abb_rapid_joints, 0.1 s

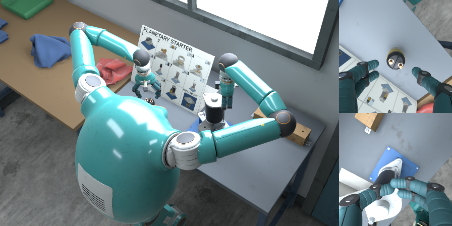R joints 92 63 -59 118 100 -98 -141, 395 -157 220, -1 0 -100, -80 -60 0, 0, tips 0 -10 130, 12 0 127, -12 11 132. L joints 84 78 -73 141 -92 81 -147, 308 210 121, 1 0 -100, -65 76 0, 62, tips 0 40 146, 12 -39 147, -12 -39 147. Torso joints 466. Base. Camera -500 -706 1465, 45 44 -78, 63 -77 -8
T_ROB_R: MoveAbsJ [91.7,63.4,-58.6,118.2,99.9,-98.1,-140.8], vmax, fine, tool0;
T_ROB_R: g_MoveTo 0.0;
T_ROB_R: Set_thumb [0.0,-10.1,129.9];
T_ROB_R: Set_index [11.5,0.4,127.2];
T_ROB_R: Set_middle [-11.5,10.7,131.7];
T_ROB_L: MoveAbsJ [84.4,78.0,-73.1,140.7,-92.4,81.0,-147.4], vmax, fine, tool0;
T_ROB_L: g_MoveTo 61.9;
T_ROB_L: Set_thumb [0.0,40.0,145.8];
T_ROB_L: Set_index [11.5,-38.9,146.5];
T_ROB_L: Set_middle [-11.5,-39.2,146.6];
Set_torso [466.0];
Set_base [0.0,0.0,0.0];

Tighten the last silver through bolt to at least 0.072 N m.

T_ROB_R: MoveAbsJ [91.6,63.8,-58.7,118.5,99.9,-97.8,-134.4], vmax, fine, tool0;
T_ROB_R: Set_thumb [0.0,-1.1,123.5];
T_ROB_R: Set_index [11.5,-0.7,126.7];
T_ROB_R: Set_middle [-11.5,-1.0,126.2];
T_ROB_L: g_MoveTo 62.5;
T_ROB_L: Set_thumb [0.0,40.3,145.8];
T_ROB_L: Set_index [11.5,-39.3,146.5];
T_ROB_L: Set_middle [-11.5,-39.9,146.6];
